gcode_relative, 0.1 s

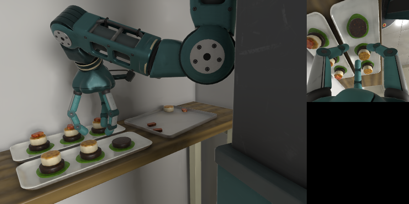R 305 187 69, 0 1 -100, -87 49 1, 52, tips 0 -35 153, 30 17 153, -30 17 152. Base. Camera -237 245 255, 91 -35 -24, -37 -93 -5

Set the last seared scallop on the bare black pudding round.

G91 G1 X13.7 Y-18.3 Z0.0 A-0.1 B-0.4 C-1.4 S52.5
